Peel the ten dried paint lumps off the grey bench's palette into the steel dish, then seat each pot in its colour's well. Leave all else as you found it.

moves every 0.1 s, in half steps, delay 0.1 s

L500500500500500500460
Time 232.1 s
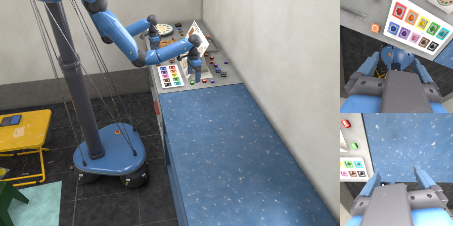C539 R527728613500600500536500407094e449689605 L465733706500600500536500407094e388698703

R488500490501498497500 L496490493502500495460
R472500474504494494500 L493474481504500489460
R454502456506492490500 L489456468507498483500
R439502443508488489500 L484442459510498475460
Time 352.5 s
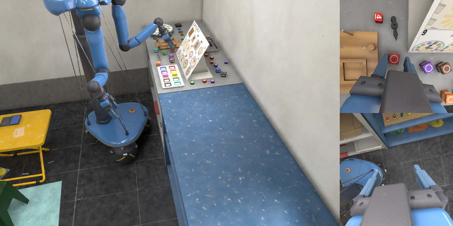C539 R404779598543590506514500401094e375749672 L496765790544590499500499400046e401749774

hold
hold
L500516500500504500500
L500530500500508500500
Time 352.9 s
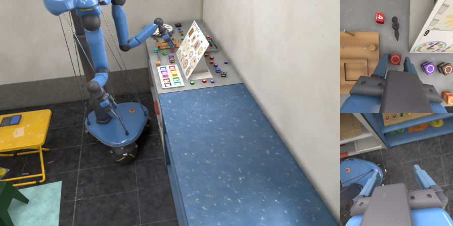C539 R404779598543590506514500401094e375749672 L496765791544590499499500400046e401749774

L498526501
L497516499500502500460
L499510498500500500460
L500504500500500500460
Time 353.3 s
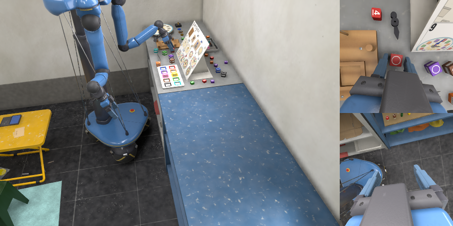C539 R404779598543590506514500401094e375749672 L496770791544590498496500400045e399749773

L500500500500500500461
L500500500
hold
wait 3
L500478500
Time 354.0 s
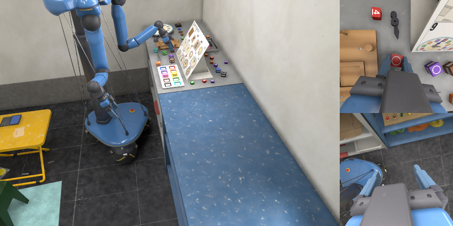C539 R404779598543590506514500401094e375749672 L496771791544590498496500400032e399749773

L500458496
L499452467500498500500
L499456434500494500500
L498472410500492500500
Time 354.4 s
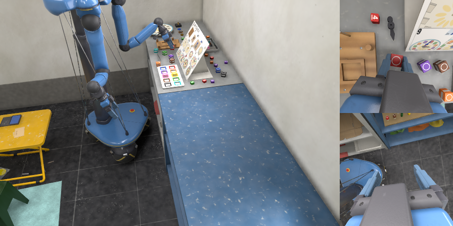C539 R404779599543590506514500401094e375749672 L496762785544590499498500400032e401749774

L497490399500492500500
L497498394500492500500
L497500394497492499500
L497500394497492499500
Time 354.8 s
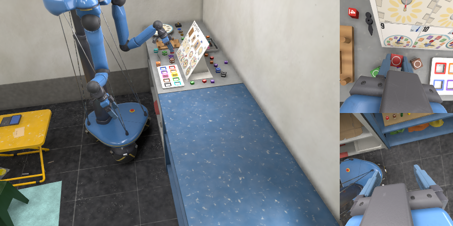C539 R404779598543590506514500401094e375749672 L495760763544590503505501400032e402749774

L497500394500494500500
L499500394500494500500
L499500394498492501500
L498502396498492501500
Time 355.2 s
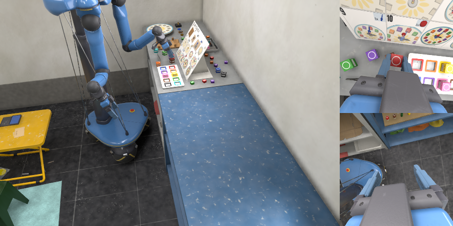C539 R404779598543590506514500401094e375749672 L495760739544590505510501401032e408748770

L497508403498494501500
L497524435498496501500
L498534468500498500500
L499524489499498498500
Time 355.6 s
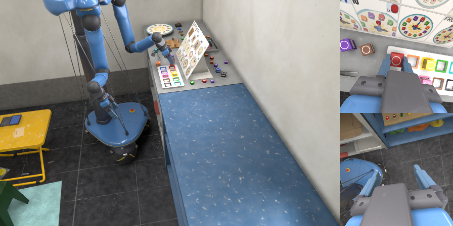C539 R404779598543590506514500401094e375749672 L494764721543590507515500401032e415747763

hold
hold
hold
L500504500
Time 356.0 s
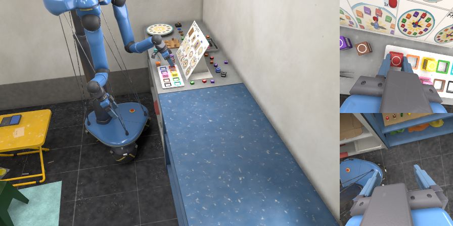C539 R404779598543590506514500401094e375749672 L494766721544590507516500401032e414747763

L500508500
L500510500
L500510500
L498510501
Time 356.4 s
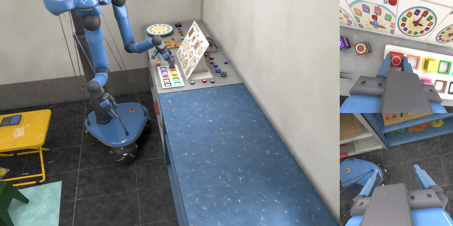C539 R404779598543590506514500401094e375749672 L494767721544590507516500401032e413747764

L498512501
hold
hold
hold
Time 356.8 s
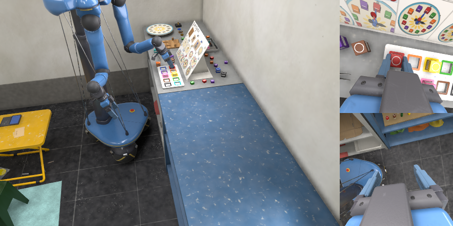C539 R404779598543590506514500401094e375749672 L494769721544590507516500401032e412747764

L500500500500500500510
L500500500500500500509
hold
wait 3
L501488502
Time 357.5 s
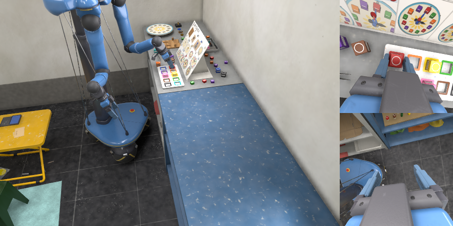C539 R404779598543590506514500401094e375749672 L494769721544590507516500401041e413747764

L499470503500498500500
L494464525500492500505
L485474561500484500500
L480486586500478500500
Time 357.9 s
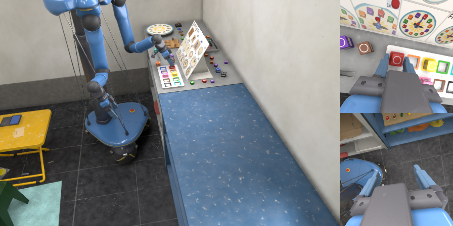C539 R404779598543590506514500401094e375749672 L494764723544590508519500402041e413747764

L478494595500476500500
L477500598500474500500
L476500596500474500500
L476500596501476502500
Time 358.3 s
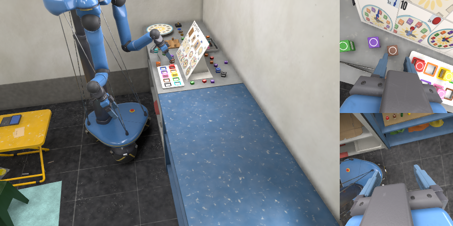C539 R404779599543590506514500401094e375749672 L489762744541590515536499407046e405749771

L476500596501476502500
L478500595502476499500
L478500595502476499500
L479504584502478499500
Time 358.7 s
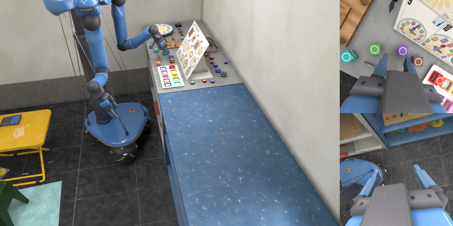C539 R404779598543590506514500401094e375749672 L483762765537590522553499415046e396748776

L483512562503482501500
L492512537501488502500
hold
L499500503
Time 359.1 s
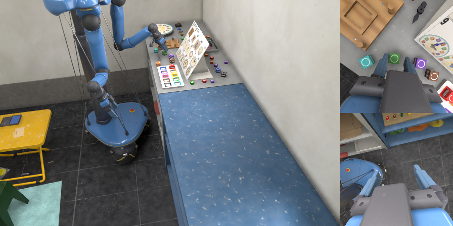C539 R404779598543590506514500401094e375749672 L479764779533590527564500423046e390748776

L500500500
hold
L500508500502502499500
L497524499500506500500
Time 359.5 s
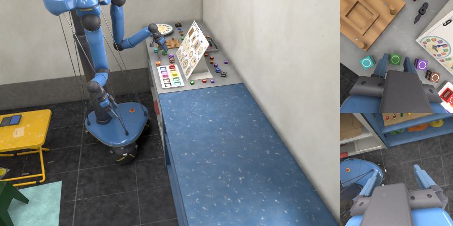C539 R404779598543590506514500401094e375749672 L480765780534590528564500423046e390748776

L497530499500506500500
L498524501
L500512500499502498460
L500506500499500498460
